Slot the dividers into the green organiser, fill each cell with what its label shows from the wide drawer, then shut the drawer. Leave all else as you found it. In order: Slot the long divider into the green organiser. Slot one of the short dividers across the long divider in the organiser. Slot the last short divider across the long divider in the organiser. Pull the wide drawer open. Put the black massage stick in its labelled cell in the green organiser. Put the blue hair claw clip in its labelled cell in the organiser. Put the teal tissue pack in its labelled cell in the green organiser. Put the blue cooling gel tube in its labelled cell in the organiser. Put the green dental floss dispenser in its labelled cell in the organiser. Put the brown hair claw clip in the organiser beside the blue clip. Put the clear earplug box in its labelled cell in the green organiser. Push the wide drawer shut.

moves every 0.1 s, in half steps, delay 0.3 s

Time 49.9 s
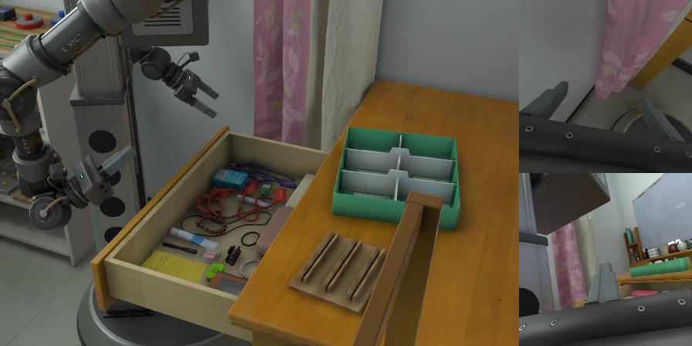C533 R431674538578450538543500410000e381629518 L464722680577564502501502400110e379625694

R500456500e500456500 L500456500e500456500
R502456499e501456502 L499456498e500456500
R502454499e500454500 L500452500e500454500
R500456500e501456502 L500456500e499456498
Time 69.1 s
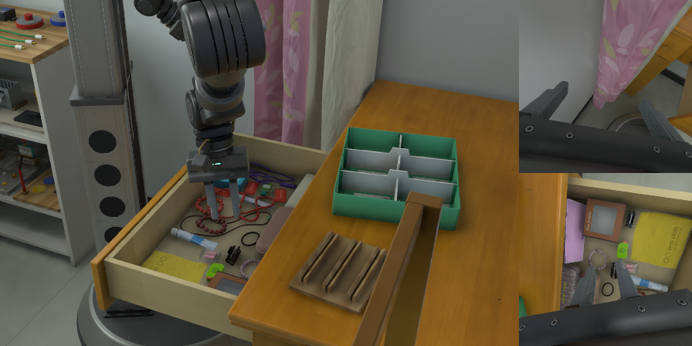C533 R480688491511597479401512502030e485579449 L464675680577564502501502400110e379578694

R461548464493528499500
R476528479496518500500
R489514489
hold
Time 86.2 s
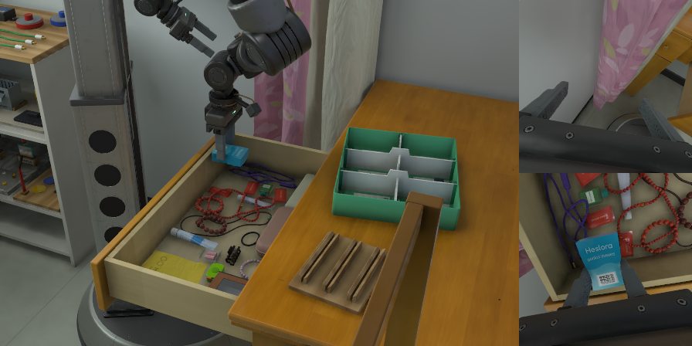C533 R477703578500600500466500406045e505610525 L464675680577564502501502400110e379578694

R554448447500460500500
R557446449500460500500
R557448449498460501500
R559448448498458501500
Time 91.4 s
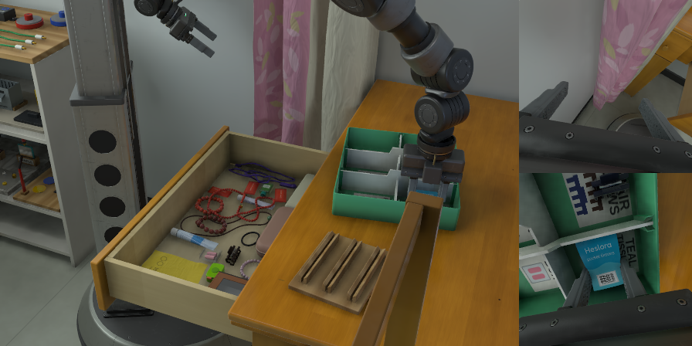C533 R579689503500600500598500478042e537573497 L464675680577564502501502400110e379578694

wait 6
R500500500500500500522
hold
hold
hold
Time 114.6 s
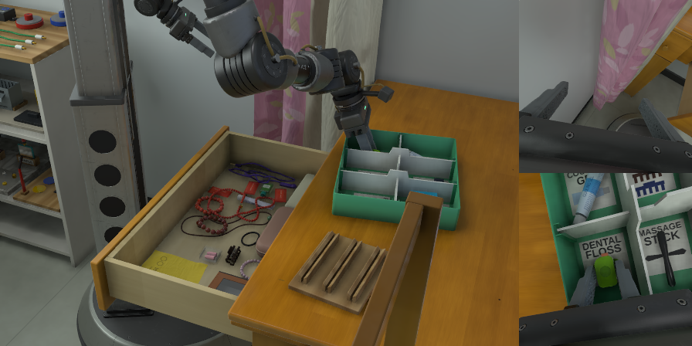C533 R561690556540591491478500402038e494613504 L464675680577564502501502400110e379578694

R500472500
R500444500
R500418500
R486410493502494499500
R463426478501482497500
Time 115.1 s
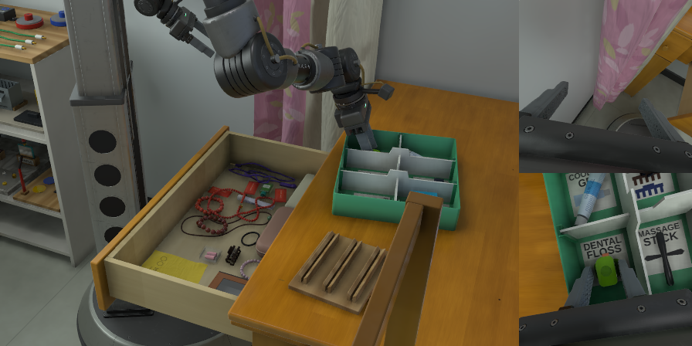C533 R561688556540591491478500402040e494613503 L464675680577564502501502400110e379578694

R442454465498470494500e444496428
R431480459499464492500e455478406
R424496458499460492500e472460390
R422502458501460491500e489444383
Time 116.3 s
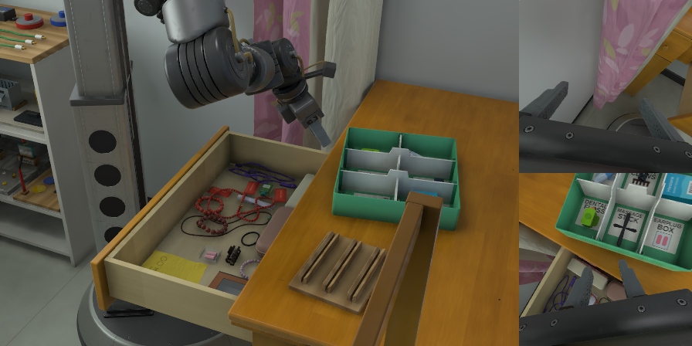C533 R529670538548586518535500406040e478595460 L464675680577564502501502400110e380578694

R423524456501460497500
R425534453500460500500
R426546452499458503500
R432558450497460503500
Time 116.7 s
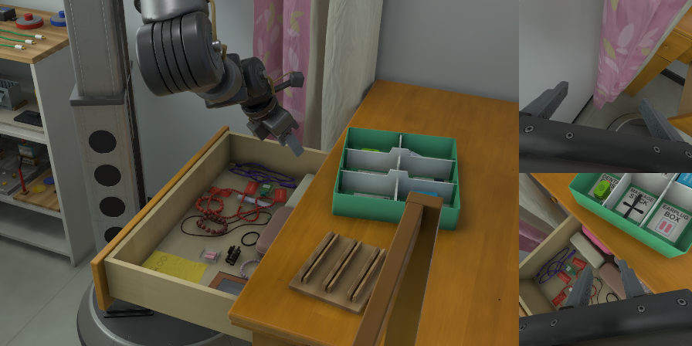C533 R513671530544584532559500419040e470585449 L464675680577564502501502400110e380578694

R436572449494460507500
R439584447490462508500
R446590447486464508500
R450592447485464506500
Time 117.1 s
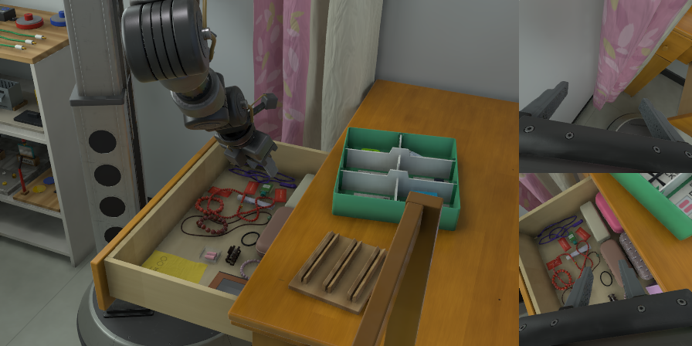C533 R499680521533584543579500438040e467578445 L464675680577564502501502400110e379578694

R458580455487470505500
R466562464489476505500
R479538476493486503500
R491518489
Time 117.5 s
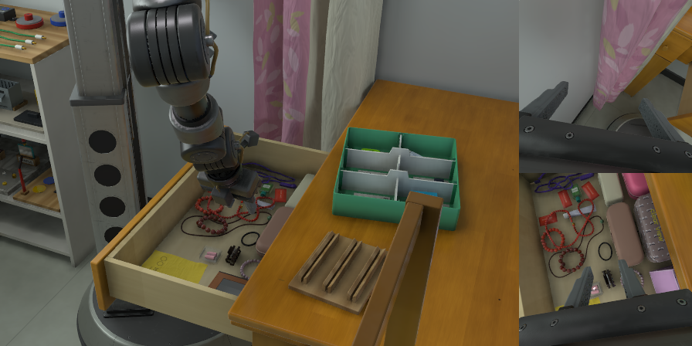C533 R487697511519589542592500460040e468582447 L464675680577564502501502400110e380578694

R498504496498498501500
hold
hold
R506512508506500498493
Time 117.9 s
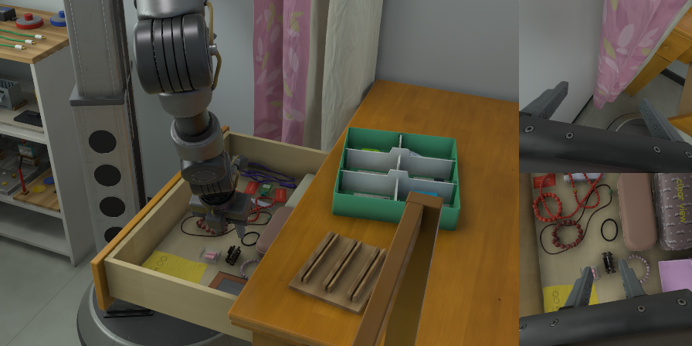C533 R483706505512591540596500471040e469586450 L464675680577564502501502400110e380578694

R511526517511502495500
R514540524517502495500
R514546523517502495500
R509550518514500497500
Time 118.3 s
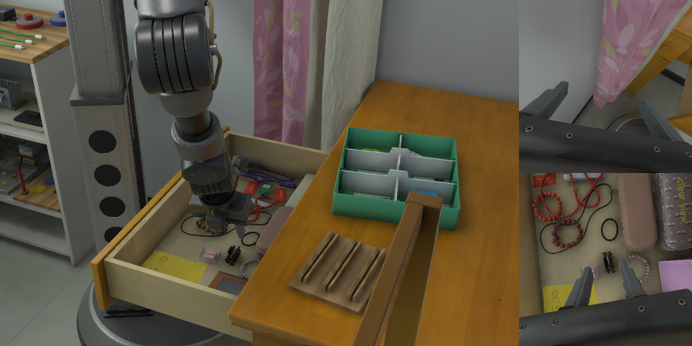C533 R483706506512591540596500471040e469586450 L464675680577564502501502400110e380578694

R505548511
R502544504
R500536500
R497522499
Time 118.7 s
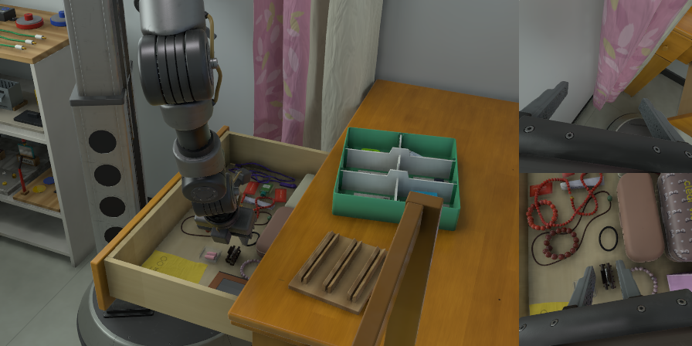C533 R485715510515585550596500470033e468595458 L464675680577564502501502400110e379578694

hold
hold
R500500500
hold
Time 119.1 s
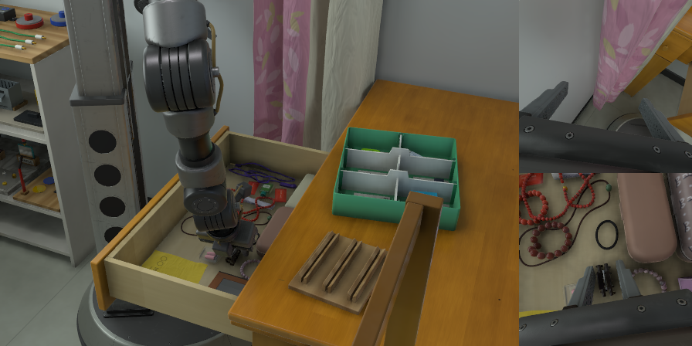C533 R486722510515585551596500471033e468600464 L464675680577564502501502400110e380578694

R500500500500500500497
hold
hold
R500500500500500500497
hold
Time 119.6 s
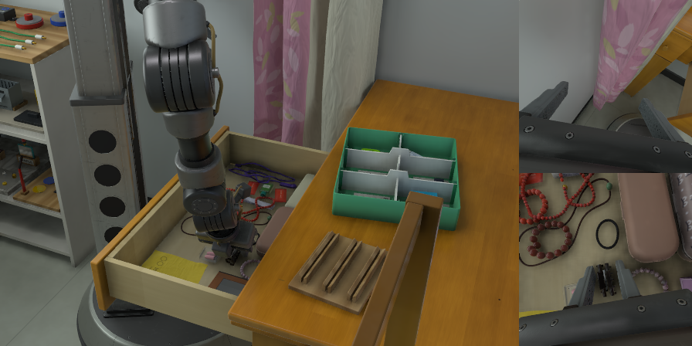C533 R485722510515585550596500471030e468600464 L464675680577564502501502400110e380578694

R500500500500500500497
hold
R500500500500500500497
hold
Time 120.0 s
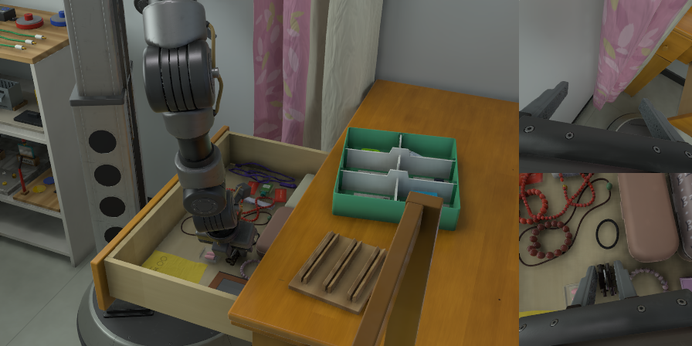C533 R485722510515585550596500471024e468600464 L464675680577564502501502400110e380578694

hold
R500490500
R500472500
R502446499
R503422501500502500500
R509404505500506500500
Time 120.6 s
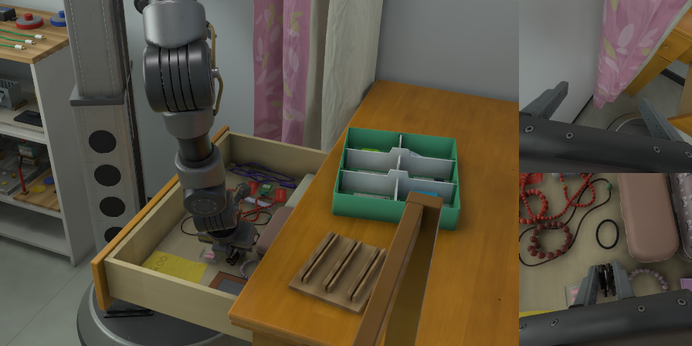C533 R485722510515585550596500471023e468600464 L464675680577564502501502400110e380578694

R516394513500514500500
R528392521500522500500
R540392529502530499500
R554400532502534499500
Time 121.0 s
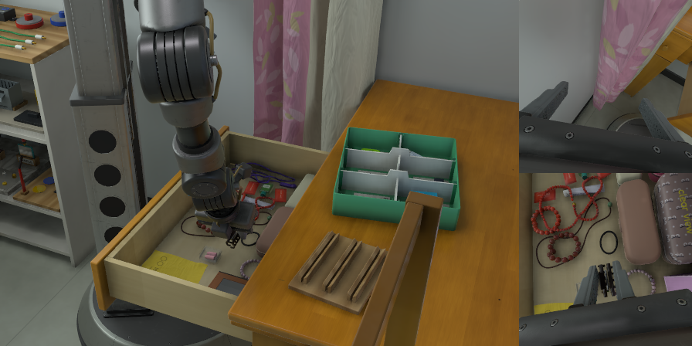C533 R486708510516585550595500469023e469590453 L464675680577564502501502400110e380578694

R562410531502538499500
R574422528502540499500
R582438525500542500500
R586456521500540500500
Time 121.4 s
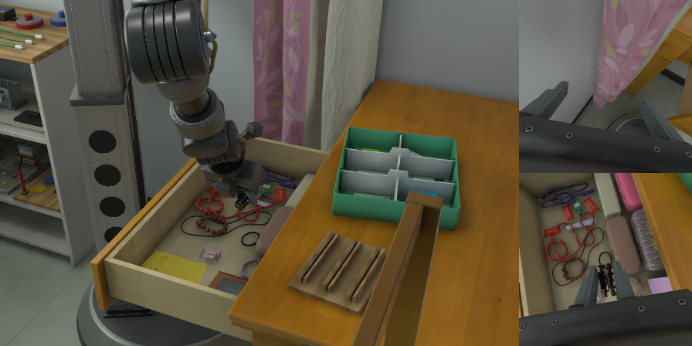C533 R493688515525585546588500453023e468579445 L464675680577564502501502400110e380578694

R592468518500540500500
R599480515501540497500e534524520
R602490512499542498500
R606496510500542500500
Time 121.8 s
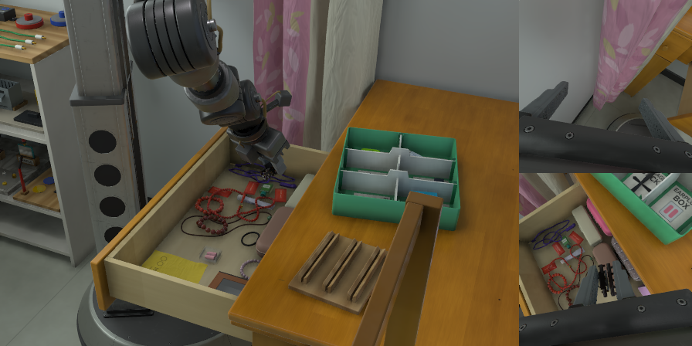C533 R508675520536585538572500431023e470577444 L464675680577564502501502400110e380578694

R605496509500540500500
R603498509500540500500
R603498509500540500500
R603498509500540500500
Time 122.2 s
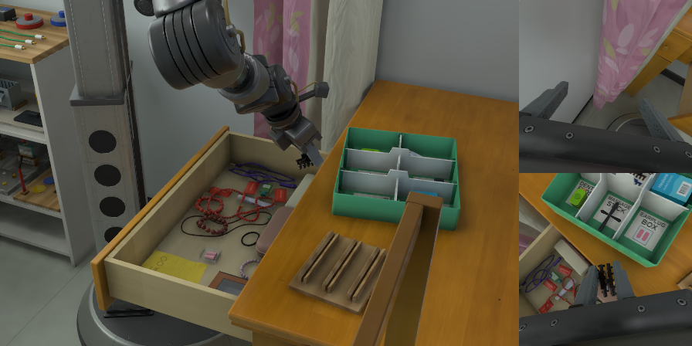C533 R528672523546585526550500413023e477582449 L464675680577564502501502400110e379578694

R603498509500540500500
R603498509498540501500
R603498509498540501500
R599498509499540498500
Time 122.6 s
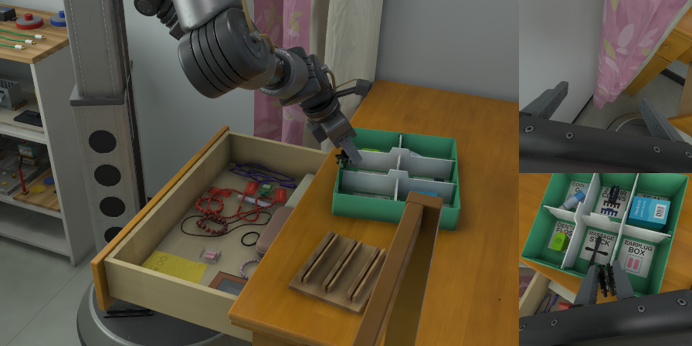C533 R548672525551585513525500403023e486589457 L464675680577564502501502400110e379578694

R597498510499540498500
R586498508500534500500
R565498506500526500500
R538500504500516500500
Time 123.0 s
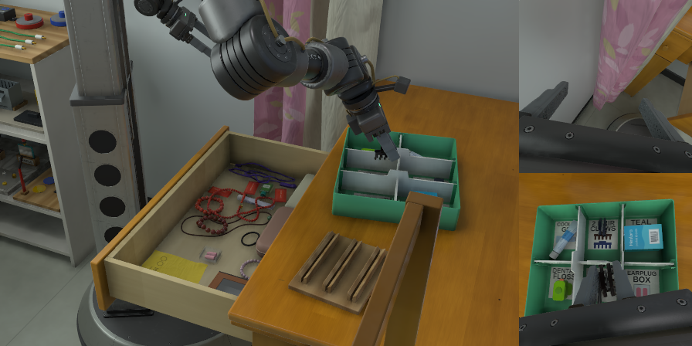C533 R569672527553585499498500400023e497596470 L464675680577564502501502400110e379578694

R518498501
hold
hold
hold
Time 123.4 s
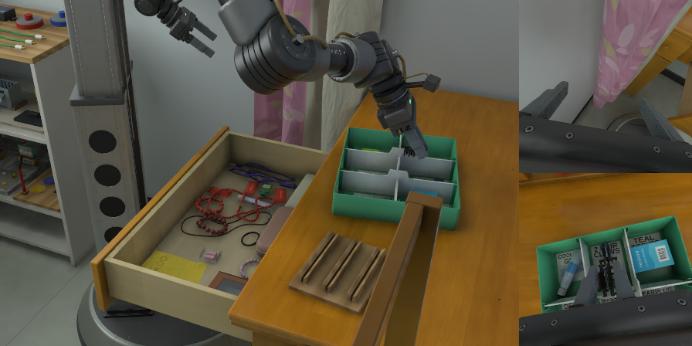C533 R582671528552585489479500402023e504599482 L464675680577564502501502400110e379578694

R499516498
R501534497
R501554497
R502560499499498498500
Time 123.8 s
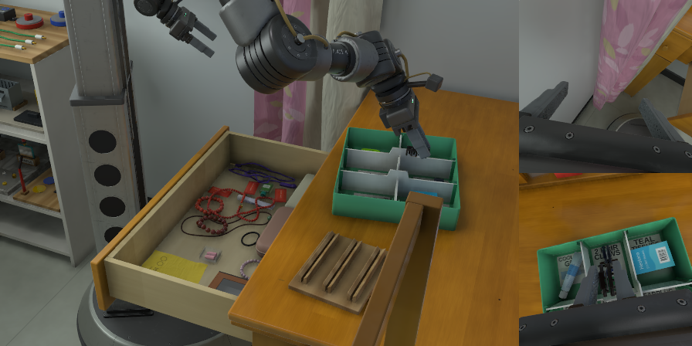C533 R583671528552585488478500402023e504599482 L464675680577564502501502400110e379578694

R499558498
R500552500
R500540500
R500530500
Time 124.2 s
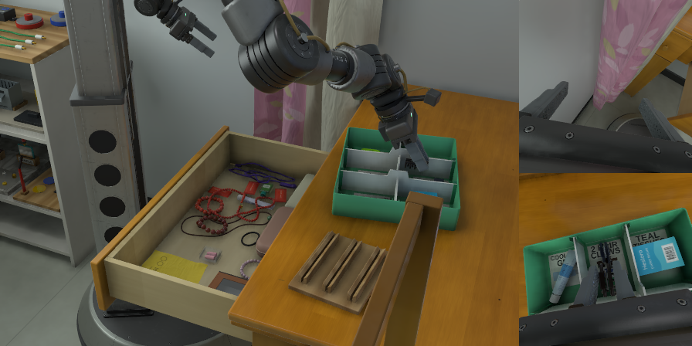C533 R583680527552585488478500402023e505600485 L464675680577564502501502400110e379578694

R498516501
hold
hold
R499500498500500500523
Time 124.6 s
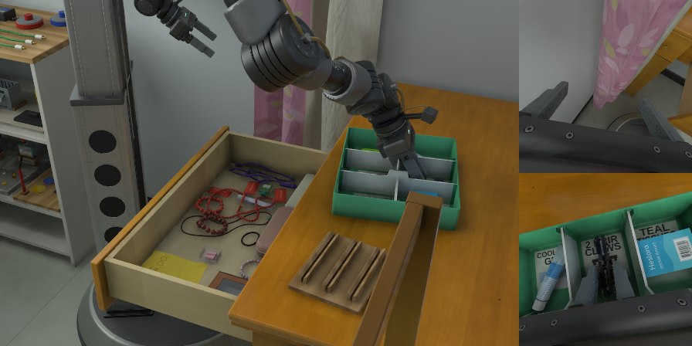C533 R583689527552585489479500402023e506602489 L464675680577564502501502400110e379578694

hold
hold
hold
hold
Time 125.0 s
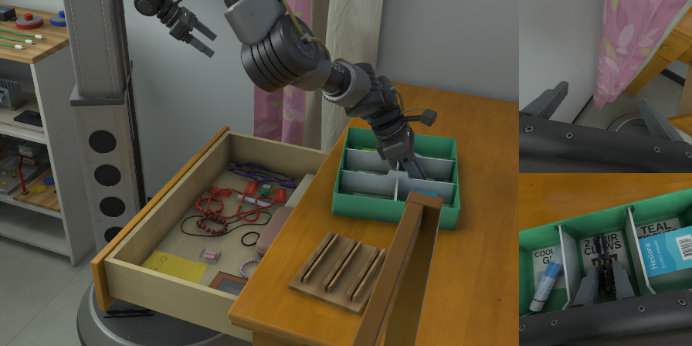C533 R583690527552584489479500402023e506602489 L464675680577564502501502400110e379578694

hold
R500496500
R500478500
R500456500
R500424500
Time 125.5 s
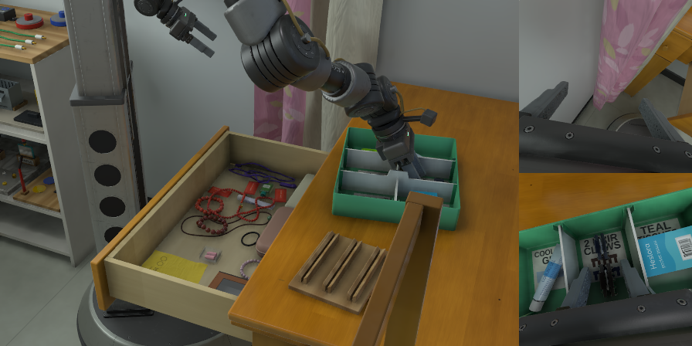C533 R583690527552585489479500402046e506602489 L464675680577564502501502400110e379578694

R492406501501500502500e484490461
R460416497500502504500
R419448492501504508500
R388476490502504510500
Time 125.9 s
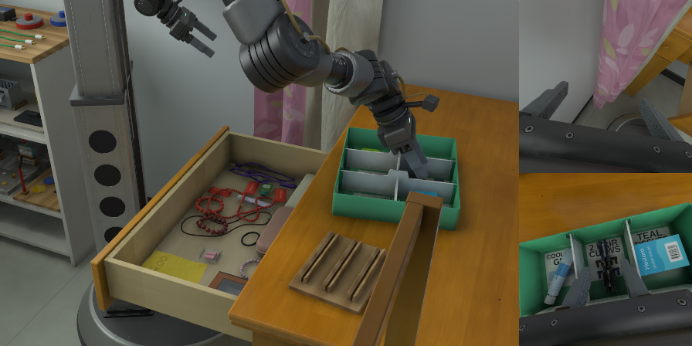C533 R583679527552584489479500402046e505600485 L464675680577564502501502400110e379578694

R376494488503504512500
R370502489503504512500
R373506490503504512500
R370506489503504512500
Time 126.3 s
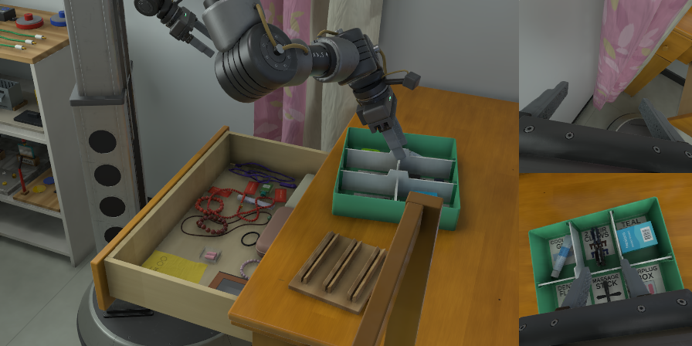C533 R567669526548587489477500403046e496601477 L464675680577564502501502400110e379578694

R371506491503504512500
R372504488503504512500
R374506489503504512500
R374510487503504512500
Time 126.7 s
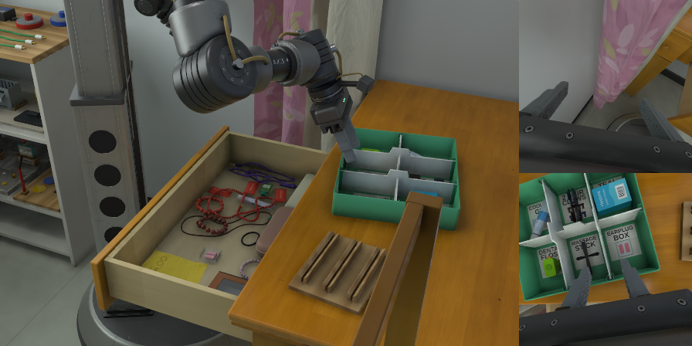C533 R542670524541591489474500403046e481602470 L464675680577564502501502400110e379578694

R377518490503504512500e490452444
R381530484503504514500e512446445
R385542478505504513500e523456460
R395556472505504511500e514472477
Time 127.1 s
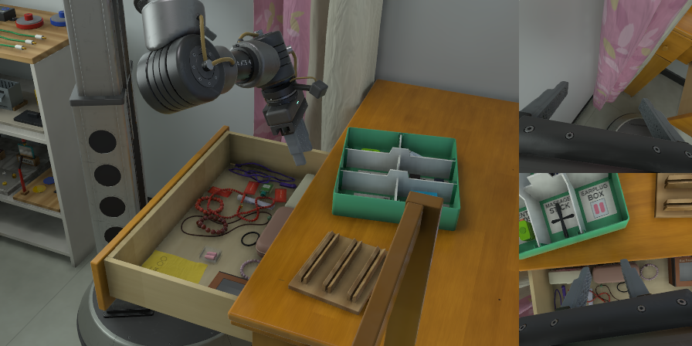C533 R517671522533594490472500404046e469599462 L464675680577564502501502400110e379578694

R396570469503504512500e490492491
R407580469503504512500e474506500
R414586469505504511500
R420592468505504511500
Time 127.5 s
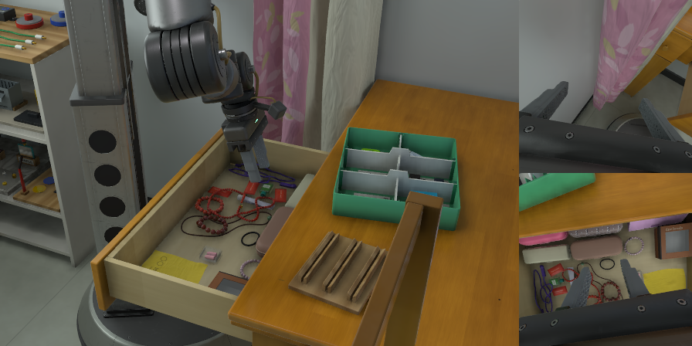C533 R496680517525596492469500405046e472590454 L464675680577564502501502400110e379578694

R426588468505504511500
R439574473504504509500
R456552482503502507500
R475528491
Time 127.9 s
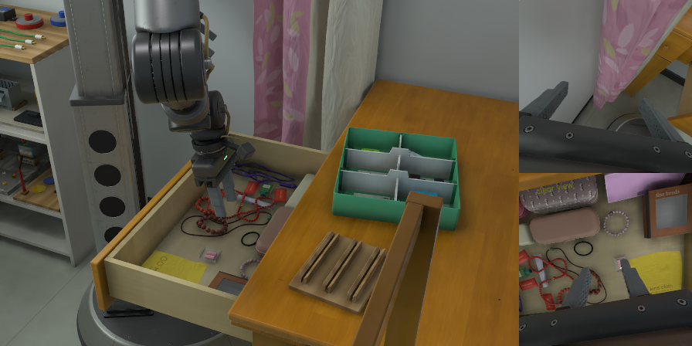C533 R479697511518598494467500406046e466593455 L464675680577564502501502400110e379578694

hold
hold
hold
hold
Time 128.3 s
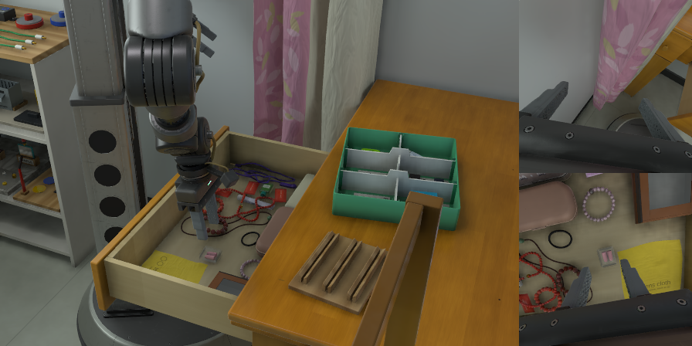C533 R471707507514599495466500406046e463595458 L464675680577564502501502400110e379578694

hold
R503500501
hold
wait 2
R500506500498500496500
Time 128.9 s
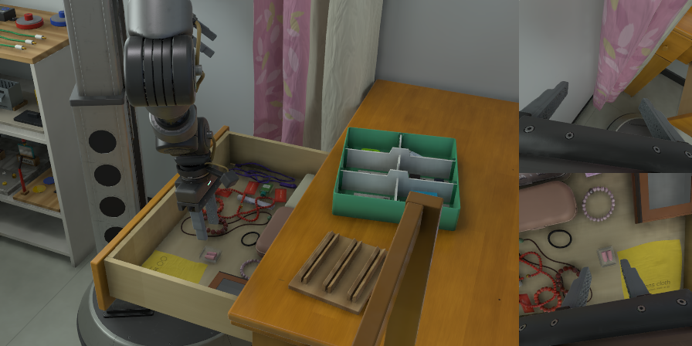C533 R471707507514599495466500406046e463595457 L464675680577564502501502400110e379578694

R502514499495500489500
R501522497492502480500
R503528497489502474500
R502532495489500472500
R505534496489500474500
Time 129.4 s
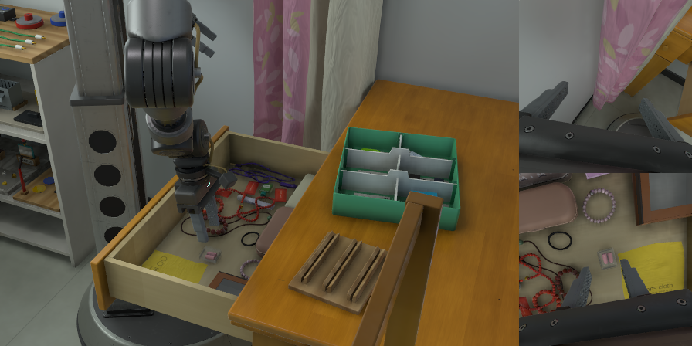C533 R472708507518598493466500406046e462597459 L464675680577564502501502400110e379578694

R503538497492500482500
R502542499497500488500
R499542498
R500538500499500498500
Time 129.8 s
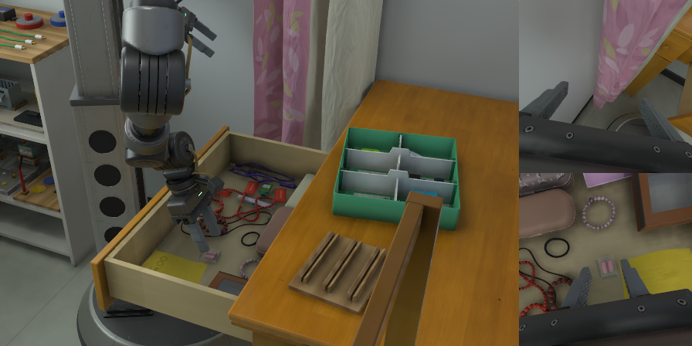C533 R473715507534593487465500406046e457604468 L464675680577564502501502400110e379578694

R500524500
hold
hold
hold
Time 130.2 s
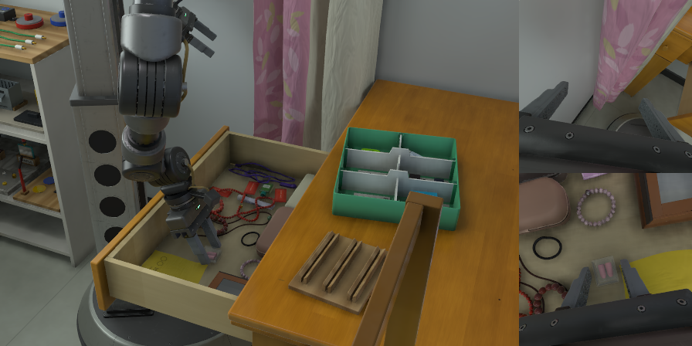C533 R473723506538592486465500406046e455609475 L464675680577564502501502400110e379578694

R502500499500500500497
R502500499500500500496
hold
R500500500500500500497
hold
R500500500500500500497
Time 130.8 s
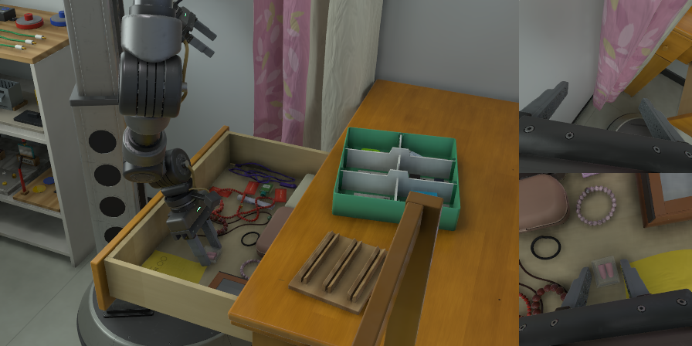C533 R473723506538592486465500406042e455609476 L464675680577564502501502400110e379578694

hold
R500500500500500500497
hold
R500500500500500500497
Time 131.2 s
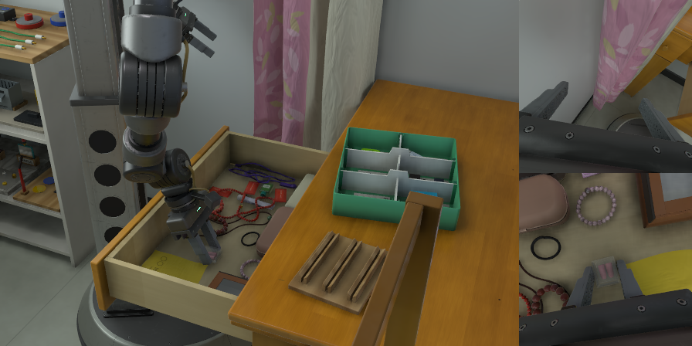C533 R473723506538592486465500406036e455609476 L464675680577564502501502400110e379578694

hold
hold
R498490501500500500496
R498472501500500500508
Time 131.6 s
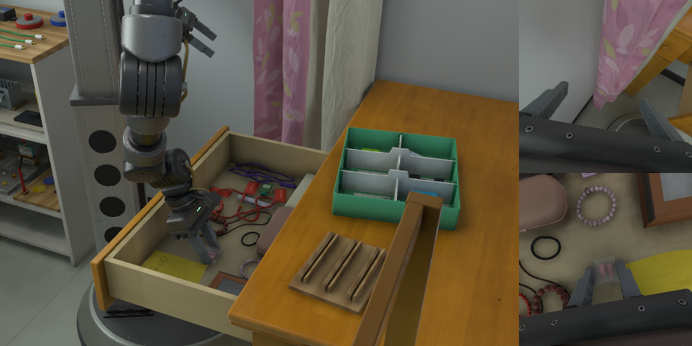C533 R473723506538592486465500406034e455609476 L464675680577564502501502400110e379578694

R500446500
R504424498
R513406501
R528400506500498500500
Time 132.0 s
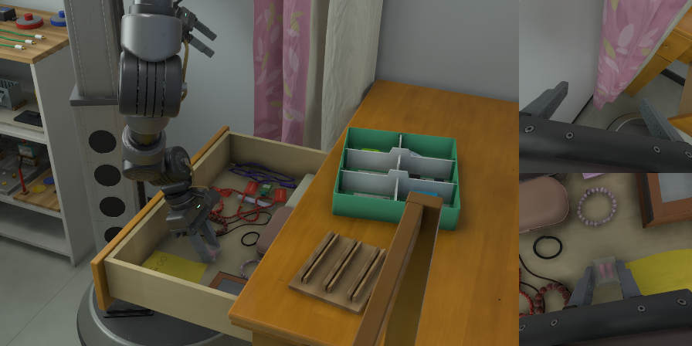C533 R472721507538592486465500406034e455608474 L464675680577564502501502400110e379578694

R548400511500496500500
R563404515500496500500e539472469
R574410517499494498500e545476477
R582416516499494498500
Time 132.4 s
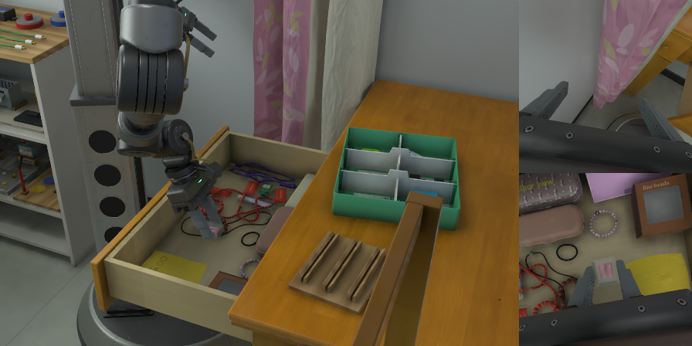C533 R475704507537592486466500406034e457602465 L464675680577564502501502400110e379578694

R588424514
R596434512500496500500
R597450510500494500500
R594462507500494500500
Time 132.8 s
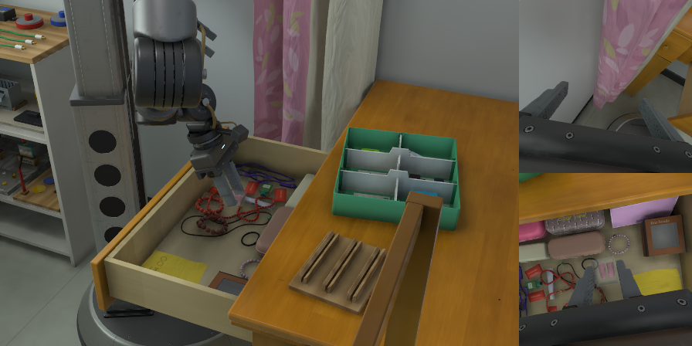C533 R488686510538592487469500405034e465596459 L464675680577564502501502400110e379578694

R587474505502496499500
R583482503502496499500e495482483
R579490498500496500500e479502496
R580494495500496500500
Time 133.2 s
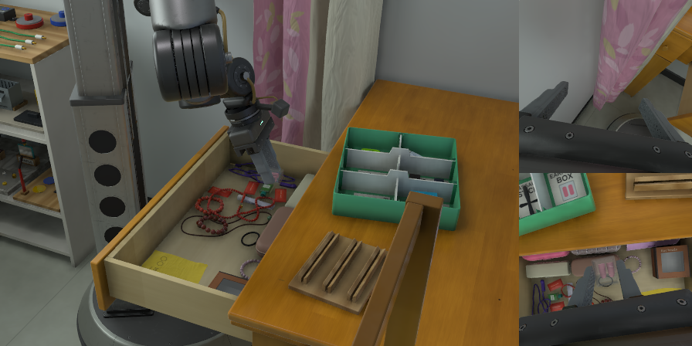C533 R507676512538592488472499404034e475590455 L464675680577564502501502400110e379578694

R594496496500496500500
R606498495501494502500
R611500497501494502500
R607498497
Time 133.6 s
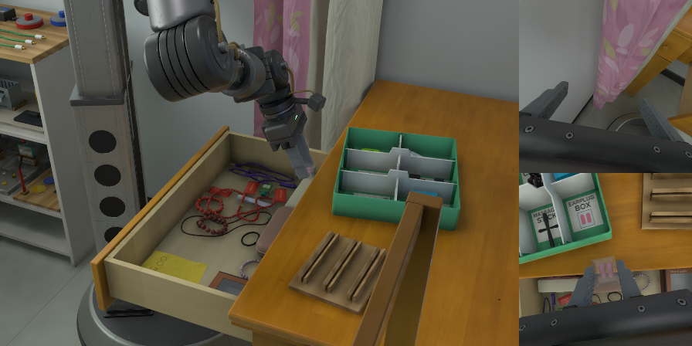C533 R523673512539591489474500403034e474589454 L464675680577564502501502400110e379578694

R584498498500496500500
R559498497
R532498498
R513498501
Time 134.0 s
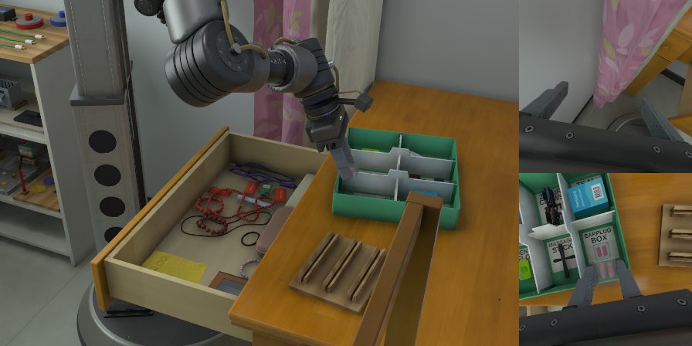C533 R544673511539591491477500403034e481594460 L464675680577564502501502400110e379578694

hold
hold
hold
hold
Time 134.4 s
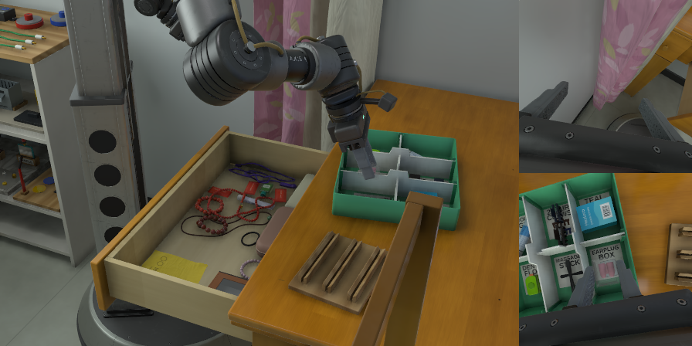C533 R552672511540591491478500402034e486595463 L464675680577564502501502400110e379578694

hold
R497500499
hold
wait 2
R496516502
